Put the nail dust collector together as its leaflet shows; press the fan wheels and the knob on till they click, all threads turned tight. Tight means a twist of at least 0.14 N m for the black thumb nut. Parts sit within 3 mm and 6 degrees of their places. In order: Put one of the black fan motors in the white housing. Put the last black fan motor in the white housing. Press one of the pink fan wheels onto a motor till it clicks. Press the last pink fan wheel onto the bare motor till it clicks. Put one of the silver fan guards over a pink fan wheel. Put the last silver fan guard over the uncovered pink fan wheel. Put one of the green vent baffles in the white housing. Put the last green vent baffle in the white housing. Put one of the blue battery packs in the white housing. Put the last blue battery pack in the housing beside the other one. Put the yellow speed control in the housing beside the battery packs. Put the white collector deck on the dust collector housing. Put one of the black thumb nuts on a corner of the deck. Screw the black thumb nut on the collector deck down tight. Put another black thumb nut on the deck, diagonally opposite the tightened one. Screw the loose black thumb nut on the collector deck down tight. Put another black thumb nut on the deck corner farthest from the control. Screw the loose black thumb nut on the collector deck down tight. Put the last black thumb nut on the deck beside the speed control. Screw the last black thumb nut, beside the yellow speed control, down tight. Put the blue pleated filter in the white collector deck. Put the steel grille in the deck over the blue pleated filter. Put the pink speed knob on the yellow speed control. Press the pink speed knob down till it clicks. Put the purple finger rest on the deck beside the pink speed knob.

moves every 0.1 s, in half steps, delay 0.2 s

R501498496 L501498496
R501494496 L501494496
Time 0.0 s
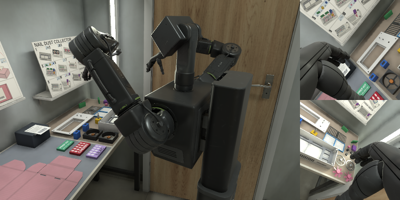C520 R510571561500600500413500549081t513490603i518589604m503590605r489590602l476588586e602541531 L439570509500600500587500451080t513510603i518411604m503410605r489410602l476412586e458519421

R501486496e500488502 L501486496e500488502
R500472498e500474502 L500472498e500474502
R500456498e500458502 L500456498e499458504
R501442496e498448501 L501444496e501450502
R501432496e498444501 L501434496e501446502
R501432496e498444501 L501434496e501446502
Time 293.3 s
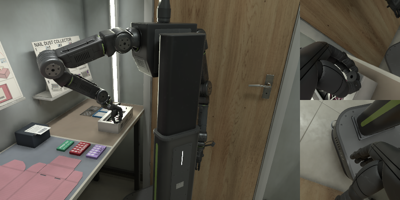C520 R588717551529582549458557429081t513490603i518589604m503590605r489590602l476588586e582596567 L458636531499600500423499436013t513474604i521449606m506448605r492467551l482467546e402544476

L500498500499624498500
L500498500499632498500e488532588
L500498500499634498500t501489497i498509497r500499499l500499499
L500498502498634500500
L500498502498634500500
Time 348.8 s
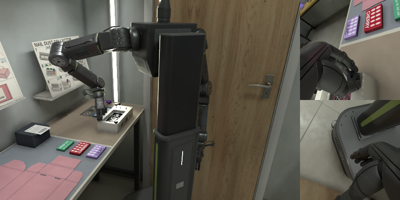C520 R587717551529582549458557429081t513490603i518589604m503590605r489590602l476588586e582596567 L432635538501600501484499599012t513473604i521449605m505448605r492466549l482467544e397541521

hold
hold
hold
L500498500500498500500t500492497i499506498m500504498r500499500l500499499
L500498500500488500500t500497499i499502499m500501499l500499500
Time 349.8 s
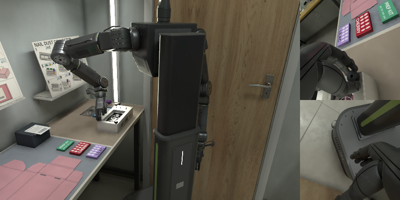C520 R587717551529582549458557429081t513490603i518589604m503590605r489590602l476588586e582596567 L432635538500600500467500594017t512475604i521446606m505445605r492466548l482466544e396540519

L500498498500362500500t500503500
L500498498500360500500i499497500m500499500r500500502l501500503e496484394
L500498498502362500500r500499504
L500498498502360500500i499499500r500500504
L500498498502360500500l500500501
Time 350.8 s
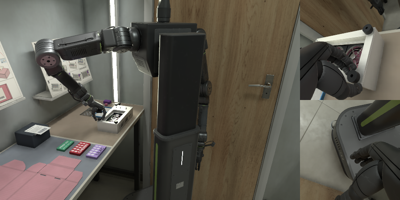C520 R587717551529582549458557429081t513490603i518589604m503590605r489590602l476588586e582596567 L432635538500600499423499437024t513479604i520442606m505443605r491466553l482466548e398535481

Ll500500501
Ll500500501
hold
L502498500500502500500t500496500i500506499m501504500l500501501
L502500500500504500500
L502500500500506502500t500496500i500506500m500505500
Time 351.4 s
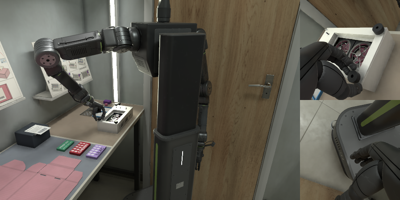C520 R587717551529582549458557429081t513490603i518589604m503590605r489590602l476588586e582596567 L432635538500600500428500430024t513479604i520442606m505443605r492466555l482466549e398534480

L502500500500506502500t500496500i500499500m500505500
L502500499500506500500t500501500i499500500m499500500
L502500499500508500500t500496499i499503499m500501499
L500500498500530500500t500491497i499505499m500503498r500500497l501500498
L500500500500570500500t500495499i500503499m500503499
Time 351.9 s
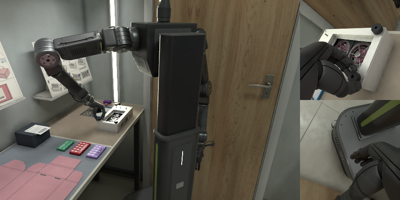C520 R588717551529582549458557429081t513490603i518589604m503590605r489590602l476588586e582596566 L432635538500600500426500433017t513476605i520446605m505447605r492466555l482467550e398534480

L500500500500604500500t500495499i500503499m500503499
L500498500500626500500t500494499i500504499m500504499r500500498l501500498e485522577
L500498502500632500500t500492498r500500498
L500498502500636500500t501490497i499504499m500505498r500500498l501500498
L500498502498636501500t501489497i499505499r500500498l500500498
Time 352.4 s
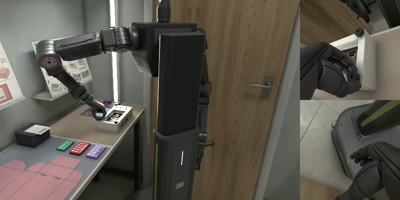C520 R587717551529582549458557429081t513490603i518589604m503590605r489590602l476588586e582596567 L432635538500600500401500486014t513474604i520448605m505447605r492466552l483467547e396538491

L500498500498636501500t500489496m500506497r500500498e499516603
L500498500500636502500r500500498l500500498
L502498500500636502500i499506498m500506498r500499498l500499498
L502500500500636502500e513506598
L501498502500636502500e516492607
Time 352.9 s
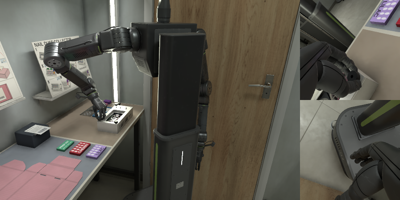C520 R587717551529582549458557429081t513490603i518589604m503590605r489590602l476588586e582596567 L432635538501600501433500574013t514473604i520448605m505447605r492466549l482467544e395542511

L501498502500612502500
L500498502500570502500
L500498500500532502500t499490497r500499499l500499500
L500498500
hold
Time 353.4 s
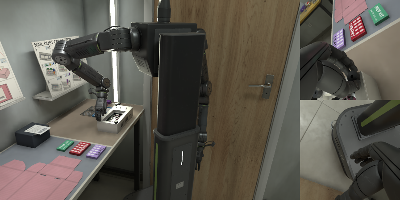C520 R588717551529582549458557429081t513490603i518589604m503590605r489590602l476588586e582596567 L432635538501600500504500600013t514473604i520448605m505447605r492465548l482466543e398541525

hold
L500498500502498500500t500495499i500503499m500503499
L500498500502488500500t501500500i500499500m500501500
L500498500502452500500t500501500m500499500e492494475
L500500500500410500500t500502500i500498500m500499500
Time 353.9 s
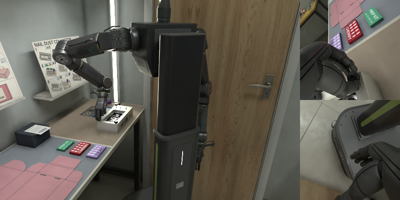C520 R588717551529582549458557429081t513490603i518589604m503590605r489590602l476588586e582596567 L432635538500600500506500600014t513474604i520448605m505447605r492465547l482465543e398541525

L500500498500380500500t500502500i500498500m500498500
L500500498500366500500t500502500
L500498498500362500500i499499500m500498500e487490404
L500498498500360500500t500501500i500498500r500500501l500501502
L500498498502360500500t500502500m500498499r500501503l501502503
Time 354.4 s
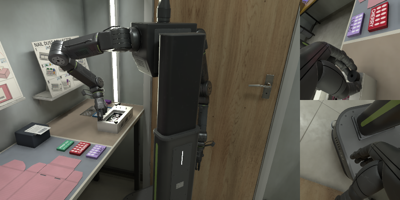C520 R587717551529582549458557429081t513490603i518589604m503590605r489590602l476588586e582596567 L432635538500600500441500581020t513477604i520444605m505444606r492465547l482465543e395540511

L500500498502360500500l500501504
L500498498502360500500m500499500r500501505
L501498496500360500500l500500502e512478404
L501498496500362500500r500501504
L500498498502368499500r500500502l500500501
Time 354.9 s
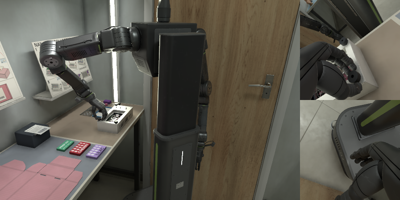C520 R587717551529582549458557429081t513490603i518589604m503590605r489590602l476588586e582596566 L432635538499600499400499495023t513478604i520443605m505442605r492466552l482467547e396537490

L502498499502404499500r500500502l500500501
L502496499l500500501
L504496499502480499500l500500501
L504498501l501500501
hold
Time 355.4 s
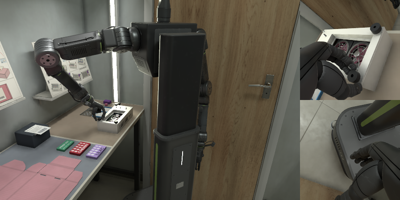C520 R587717551529582549458557429081t513490603i518589604m503590605r489590602l476588586e582596567 L432635538500600499427499431023t513478604i520443605m505442605r492466555l482467549e398534480

hold
hold
L502500499500502502500t500497501i500505500m500505500
L500500498500504502500
L500500498500506502500t500496500i500505500m500506500
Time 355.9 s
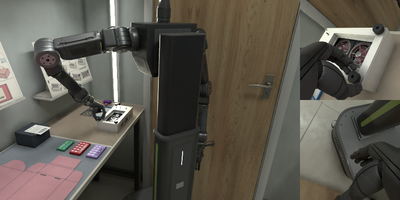C520 R587717551529582549458557429081t513490603i518589604m503590605r489590602l476588586e582596567 L432635538500600500428500430023t513478604i520443605m505442605r492466555l483467550e398534480

L500500500500508500500t500495500i500505500m500506500
L502500500500508500500t500495500i500501500m500501500
L500500498500514500500t500498499i500502499m500502498
L500500498500548500500t500493497i499504498m500504497r500500499
L500500500500588500500t500489496i499507498m500507497r500500497l500500498
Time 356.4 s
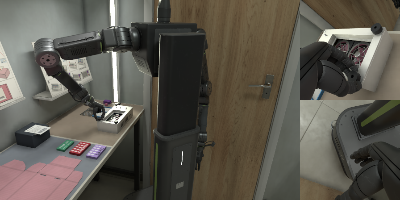C520 R588717551529582549458557429081t513490603i518589604m503590605r489590602l476588586e582596567 L432635538500600500425500434015t513475605i520447606m505447606r492466555l483467550e398534481

L500498500500618500500t500488496i498507498m500508497
L501498502500630500500e485520585
L500498502500634500500r500500498l500500498
L500498502500636500500r500500498
L500498502498636501500t500488496r500500498l500500498e496516604
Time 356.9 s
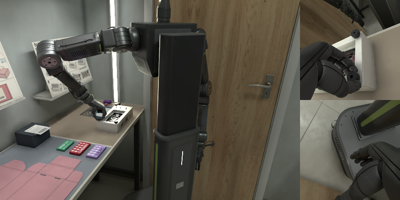C520 R587717551529582549458557429081t513490603i518589604m503590605r489590602l476588586e582596567 L432635538500600501400500495013t514474604i519449605m505448605r492466553l482467548e395538493

L500498502498636501500i500506498r500500498l500499498
L500498502500636502500
L501498502500636502500t499488496r500500498l500499498e512510600
L501498502500636502500
L501498502500630502500e518490601
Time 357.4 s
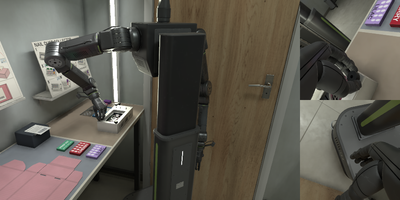C520 R587717551529582549458557429081t513490603i518589604m503590605r489590602l476588586e582596567 L432635538501600501440500580013t514474604i520449605m505448605r492466550l482466545e396541513

L501498502500594502500r499499499l500499499
hold
hold
hold
L500498500r500499499
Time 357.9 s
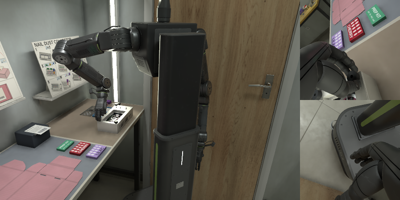C520 R588717551529582549458557429081t513490603i518589604m503590605r489590602l476588586e582596567 L432635538501600500505500600013t514473604i520448605m506447605r491466548l482465543e398540526

hold
Lt500494499i499503499m500504499
L500498500502496500500t501500500i501500500m500501500r500501501
L500498500502472500500t500501500i500499500m500499500e495494488
L500498500502430500500t500502500i500498500m500498500
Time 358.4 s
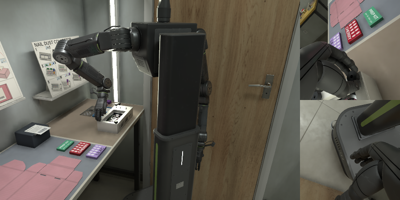C520 R588717551529582549458557429081t513490603i518589604m503590605r489590602l476588586e582596567 L432635538500600500506500600014t514474604i520448605m506446606r492465547l482465543e398540526

L500498498500392500500t500502500i500498500
L500498498500370500500t500503500i500497500m500498500
L501500496500364500500t500501500m500498499e486494408
L500500498500362500500t500501500i500497500l500500501
L500500498500362500500t500501500i499498500r500501502l500502502
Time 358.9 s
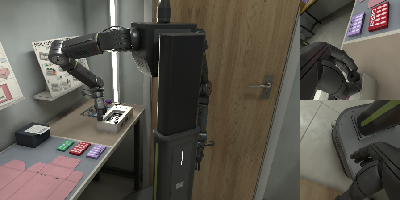C520 R587717551529582549458557429081t513490603i518589604m503590605r489590602l476588586e582596567 L432635538500600500441500581021t513477604i521444605m506443606r492466548l482465543e395540514

L500498498502362500500t499502500r500500505l501503503
L500498498502362500500l500501503e504482394
L501498496502360500500r500500503l500500502
L500498498502360500500r500500502l500500501
L501498496500360500500r500500502l500500501
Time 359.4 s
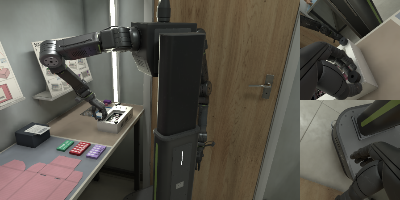C520 R587717551529582549458557429081t513490603i518589604m503590605r489590602l476588586e582596567 L432635538499600500400499495024t513479604i520442605m506442605r492466553l482467547e395537493

L502498499502386499500l500500501
L504496499503428497500r500500502l500500501
Ll500500501
Ll500500501
Ll500500501
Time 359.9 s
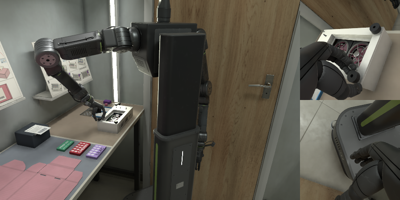C520 R587717551529582549458557429081t513490603i518589604m503590605r489590602l476588586e582596567 L432635538500600499427500431024t513479604i520442605m506442605r492466555l482467548e398534481

Ll501500502
Lt500498500i500503500m500502500
L500500498500502502500t500496500i500505500m500505500
L500500498500504502500i500505500
L500500500500506502500t500497500i500505500m500505500
L502500500500506500500t500497500i500506500m499500500
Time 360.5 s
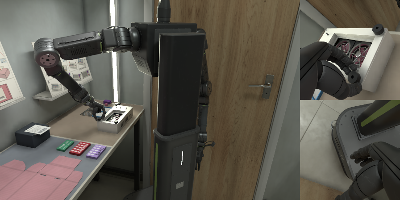C520 R587717551529582549458557429081t513490603i518589604m503590605r489590602l476588586e582596567 L432635538500600500428500431018t513476604i520446605m506445605r492466556l482467550e398534480

L502500500500508500500t500501501i500501500m500501500
L500500500500514500500t500496499i499503499m500503499r500500499l500500499
L500500500500548500500t501491497i499504498m500505498r500500497l500500498
L500500500500588500500t500494498i499503499m500503499
L500500500500618500500i499504499l500500498
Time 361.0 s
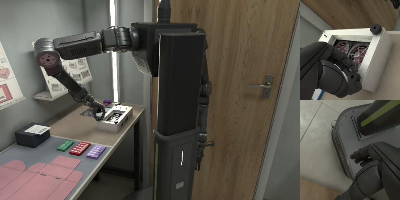C520 R588717551529582549458557429081t513490603i518589604m503590605r489590602l476588586e582596567 L432635538500600500423500436015t513475604i520448606m506447605r492466555l482467550e397535482

L500498500500630500500t500494498i499505498m500504498r500500498l500500498
L500498502500634500500t500492498r500500498e489524594
L500498502500636500500t500490497i500506498r500500498l501499498
L500498502500636502500t500489497m500505499r500500498e496514608
L500498502500636502500t499488496i499506498r500500498l500499498
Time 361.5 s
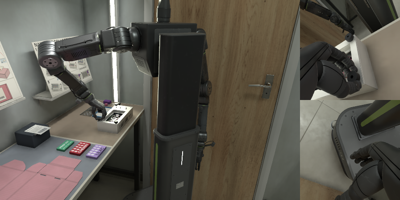C520 R587717551529582549458557429081t513490603i518589604m503590605r489590602l476588586e582596567 L432635538500600501401500515014t514475604i520448605m506448605r492466552l482467547e395539497

L500498502500636502500i499507498m499506498r500500498l500500498
L500498502500636502500r500499498l500500498e512510600
L501498502500636502500t500489497
L501498502499630504500e518492601
L501498502499594504500
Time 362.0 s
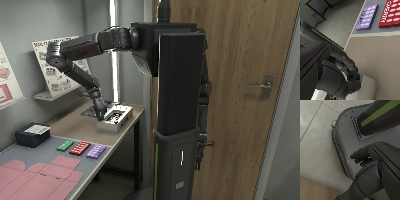C520 R587717551529582549458557429081t513490603i518589604m503590605r489590602l476588586e582596567 L432635538501600501457499590013t513474604i521449605m505448605r492466549l482466544e396541517

Lr500499499l500499499
hold
L500498500500506500500
hold
hold
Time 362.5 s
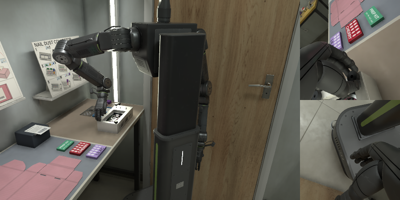C520 R588717551529582549458557429081t513490603i518589604m503590605r489590602l476588586e582596567 L432635538500600500506500600013t513473604i521449605m505447605r492465548l482465543e398541526

hold
L502498500502496500500t500495499i499503499m500503499
L502498500502488500500t500501500i500501500m500501500
L502500500500452500500i500499500m500499500e493496478
L500500498500410500500t500502500i500499500m500499500
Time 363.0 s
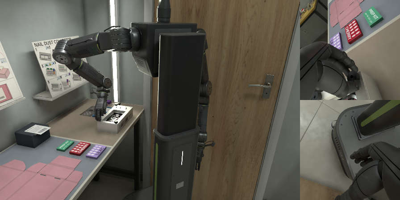C520 R588717551529582549458557429081t513490603i518589604m503590605r489590602l476588586e582596567 L432635538501600500505500600014t513474604i521448606m505446606r492465547l482465543e398540526

L500500498500380500500t500502500i500498500m500498500
L500500498500366500500t500503500i500497500m500498500e483494411
L500498498500362500500t500502500
L500498498500362500500i500497500r500500501l500500501
L500498498502362500500t500501500r500502502l500501503
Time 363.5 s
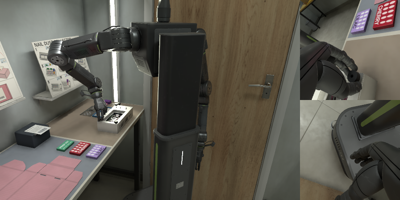C520 R587717551529582549458557429081t513490603i518589604m503590605r489590602l476588586e582596567 L432635538500600500433500574021t513477604i521444606m505443606r492465547l482465543e395540512

L501498496502362500500i499499499m500499499r500501505e502482393
L501498496502362500500t500501500l500502504
L500498498500360500500i499500500r500500503l500501502
L500500498500360498500
L500498498502368499500r500500502l500500501
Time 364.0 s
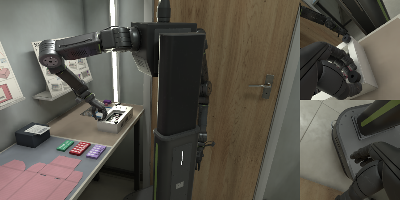C520 R587717551529582549458557429081t513490603i518589604m503590605r489590602l476588586e581596566 L432636538499600499401499485023t513478604i520443605m505442605r492466552l482467547e395537491

L502496499502406499500r500500503l501501503
L504496499502448499500
hold
hold
hold
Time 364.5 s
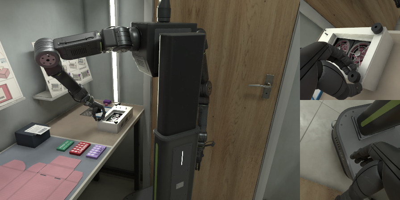C520 R588717551529582549458557429081t513490603i518589604m503590605r489590602l476588586e581596566 L432635538500600499428500430023t513478604i520443606m505442605r492466555l482468550e398534481

hold
L502498499501502502500t500496501i500506500m501504501
L500498498500506502500
Lt500496500i500506500m500505500
L500500500500508500500t500494500i500506500m500506500
L502500500500508500500t500498499i500502499m500502499
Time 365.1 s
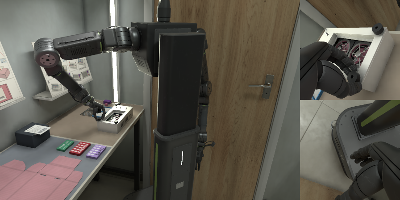C520 R587717551529582549458557429081t513490603i518589604m503590605r489590602l476588586e581596566 L432635538500600500427500431017t513476605i520447606m506445606r492466556l482468550e398534480

L502500500500514500500t500493498i499504498m500503498r500500499
L500500500500548500500t500488496i499506497m500505497r500500497l500500498
L500500500500588500500t501485495i499508497m499506497
L500498500500618500500i499507498l501500498
L500498502500630500500t500487496r500500498l501500498
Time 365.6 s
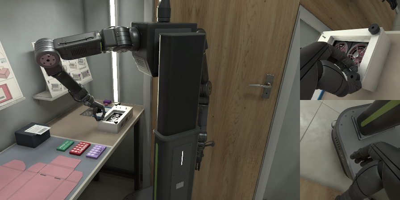C520 R587717551529582549458557429081t513490603i518589604m503590605r489590602l476588586e581596566 L432635538499600500417499444013t513474604i520448605m506447605r492466554l482468549e397535483

L500498502500634500500m500506498r499500498e488524596
L501498502500636500500r499500498l500500498
L501498502500638500500
L500498502498638501500r500500498l500500498e500512605
L501498502498638501500
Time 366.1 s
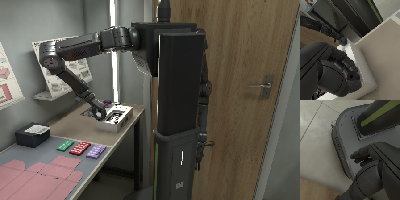C520 R587717551529582549458557429081t513490603i518589604m503590605r489590602l476588586e582596567 L432636538500600501406500533013t514474604i520449605m505447605r491466551l483468546e395540501

L501498502500636502500
L501498502500636502500r500499498l500499499e514502598
L501498502500630502500e518490601
L501498502500594502500
L502498500500552502500
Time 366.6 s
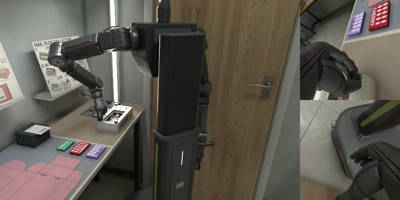C520 R587717551529582549458557429081t513490603i518589604m503590605r489590602l476588586e582596567 L432636538501600501475499597013t514473604i520449605m505447605r492466549l482467544e397541521

hold
hold
hold
L502498500500498500500t499491497i499506498m500505498r500499499l500499499
L502498500500488500500t500497499i500502499m500502499r500499500l500499500
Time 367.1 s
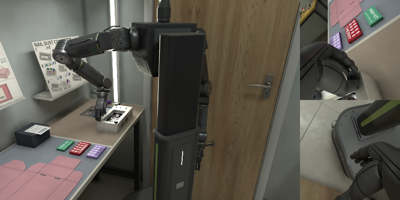C520 R587717551529582549458557429081t513490603i518589604m503590605r489590602l476588586e582596566 L432635538501600500506500600013t514473604i520448605m505447605r492466548l482467544e398540526

L500498498500452500500t500501500i500499500m500499500r500501500l500500501
L500498498500412500500t500501500i500499500m500499500r500501500l500501501
L500498498500380500500t500502500i500498500m500499500e483494428
L500498498500368500500t500502500i500498500m500498500
L500500498500362500500t501504500i499496500m500496500
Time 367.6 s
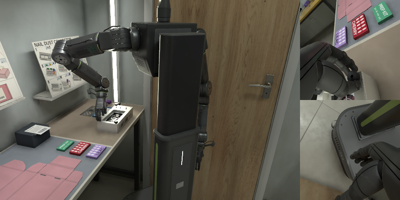C520 R587717551529582549458557429081t513490603i518589604m503590605r489590602l476588586e582596566 L432635538500600500476500597016t513475604i521447606m505445606r492466548l482466544e396540519

L500500498500362500500m500498500
L499500498500362500500t500502500r500500501l501500501e496486392
L499498498502362500500
L501498496502360500500r500500504l501500504
L500498498502360500500
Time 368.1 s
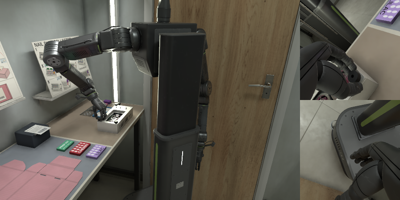C520 R587717551529582549458557429081t513490603i518589604m503590605r489590602l476588586e582596567 L432636538500600500410500543023t514478604i520442606m505442606r492466548l482467544e395539503

L501498496500362500500l500501503
L500498498502368499500t499500500r500500502
L502496499502406499500l500500502
L504496499502448499500r500500502
hold
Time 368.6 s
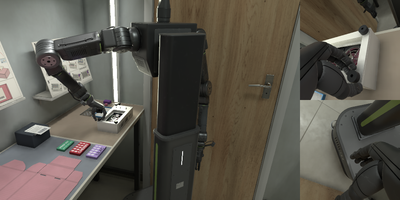C520 R587717551529582549458557429081t513490603i518589604m503590605r489590602l476588586e582596567 L432636538499600499419499441024t513479604i520442606m505442606r492466553l482468548e398535481

Lr500500502
hold
hold
L500500500502502500500t500495500i500506500m500506500
L500500500500504500500
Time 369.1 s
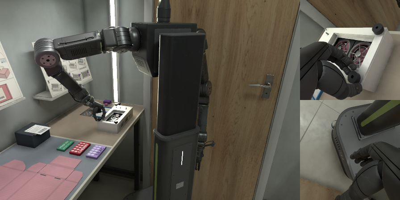C520 R587717551529582549458557429081t513490603i518589604m503590605r489590602l476588586e582596567 L432635538500600500428500430024t512479604i520442606m505442606r492466555l482467550e398534480

L500500500500506500500t500495500i500506500m500506500
L502500500500508500500t501500500i500507500m500501500
L502500499500508500500t500496499i500503499m500503499
L500500498500514500500t501490497i499505498m500505497r500500498l500500498
L500500498500548502500t501485496i499506497m500507497
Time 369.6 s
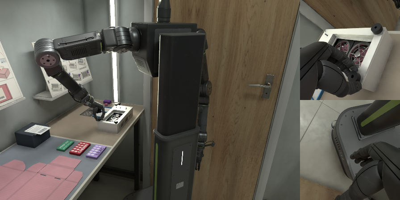C520 R588717551529582549458557429081t513490603i518589604m503590605r489590602l476588586e582596567 L432635538500600500425500433016t513476605i520448606m505447606r492466555l482467550e398534480

L500500500500588502500t500491497i499505498m500505498r500500497l501500498
L500498500500618500500l501500498e485518568
L500498500500630500500r500500498
L500498502500634500500t500490497i499505498m500506497r500500498l500500498
L500498502500636500500t501488496i499506498r500500498l500500498
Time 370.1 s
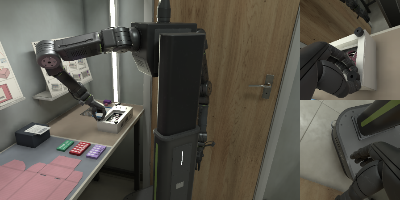C520 R587717551529582549458557429081t513490603i518589604m503590605r489590602l476588586e582596567 L432636538500600501401500486014t513474604i520448605m505448605r492466552l483467547e396537489

L500498502498636501500m500507497r500500498e496518604
L500498502498636501500r500500498l500500498
L500498500498636501500r500499498l500499498
L500498500500636502500t500488497e511508598
L502498500500636502500
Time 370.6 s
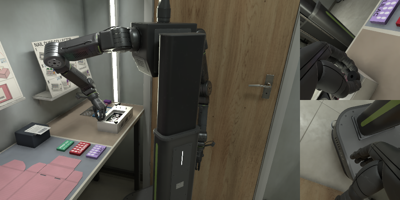C520 R587717551529582549458557429081t513490603i518589604m503590605r489590602l476588586e582596567 L432636538501600501433500574013t514474604i520448605m506448605r492466549l482467544e395542509

L501498502500628502500e518490601
L501498502500592502500r499499499l500499499
L500498502500552502500
L500498500
hold
